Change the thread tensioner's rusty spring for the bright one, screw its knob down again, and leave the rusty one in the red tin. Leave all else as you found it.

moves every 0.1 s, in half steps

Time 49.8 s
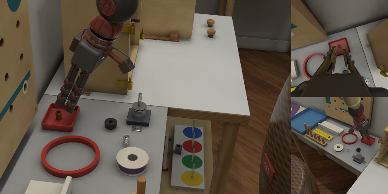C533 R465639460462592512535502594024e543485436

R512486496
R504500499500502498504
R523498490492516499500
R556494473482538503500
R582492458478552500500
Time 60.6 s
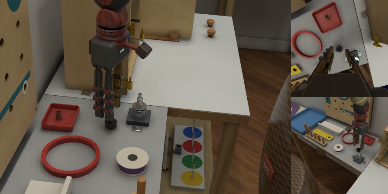C533 R489642458500600500544500590044e541481439

R506518499
R504508499
hold
hold
hold
hold
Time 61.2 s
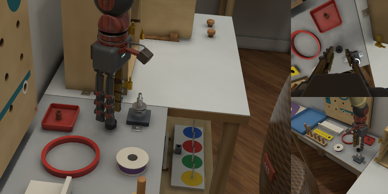C533 R490644458500600500544500590044e539483440

R502508498
R502520498500498500500
R501528496
R500524498
R502518498
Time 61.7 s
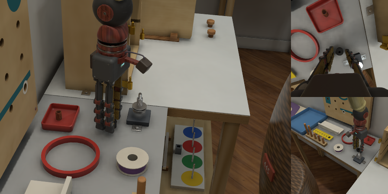C533 R489650457500600500543500590044e536488441

R502508498
hold
hold
R502496500500500500479
hold
hold
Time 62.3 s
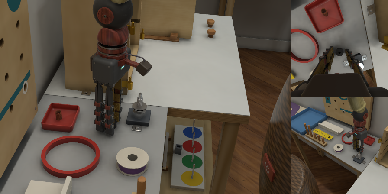C533 R490651457500600500543500590044e536489441

hold
hold
hold
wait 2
R502498498500500500493
hold
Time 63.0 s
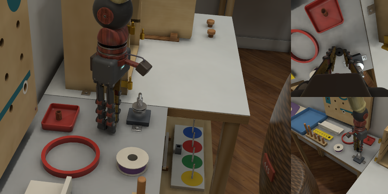C533 R489651457500600500543500590028e536489441

hold
hold
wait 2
R502482500500500500504
R502462500
R502434500
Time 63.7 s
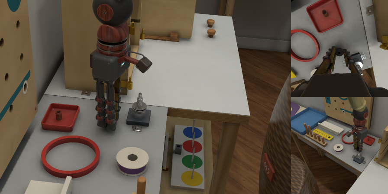C533 R489649457500600500543500590027e537486440

R506416499
R517410507
R535420517
R558446531
R576474540500502498500
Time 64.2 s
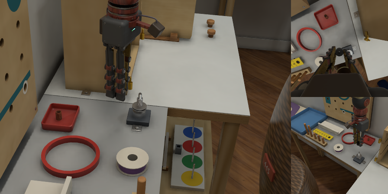C533 R496628461499600500543500590028e551472439

R569498535
R545508525
R522512511
R509508503502500500500
R502502498
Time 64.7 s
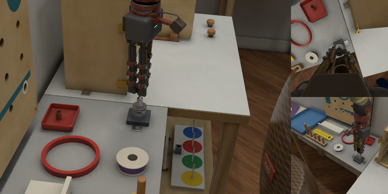C533 R507630466500600500544500590028e554471443

R502498498
hold
hold
hold
R502500500
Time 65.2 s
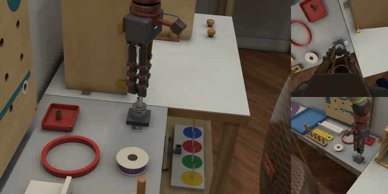C533 R507630466500600500544500590028e554471443

R502504500
R502508500
R502508498
R504506497
R504504497
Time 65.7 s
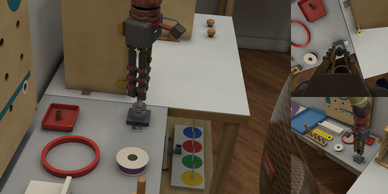C533 R507633466500600500544500590028e553472443

R504502497
hold
hold
R502498498500502500500
hold
R502498498500516500500
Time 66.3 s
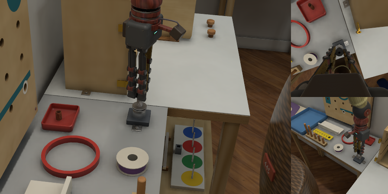C533 R507633466500600500545500589028e553473444

R502498500500540500500
R502498500500570500500
R502498500500594500500
R502498500500608500500
R502498500500612500500
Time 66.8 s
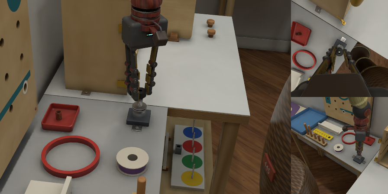C533 R507634466500600500590500543028e553473444

R502498500500614500500
R502498500500614500500
R502498500500614500500
R502498500500614500500
R502498500500612500500
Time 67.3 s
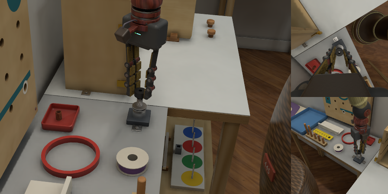C533 R507634466500600500583500445028e553473444

R502498500500612500500
R502498500500614500500
R502498500500614500500
R502498500500604500510
R502498502500586500500
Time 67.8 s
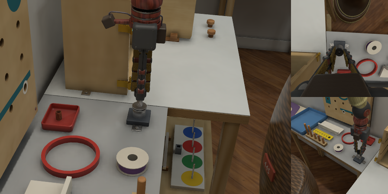C533 R507634466499600500490500400028e553473444

R502496502500556500500
hold
R502496500500488500500
R502498498500458500500
R501498496500428500500
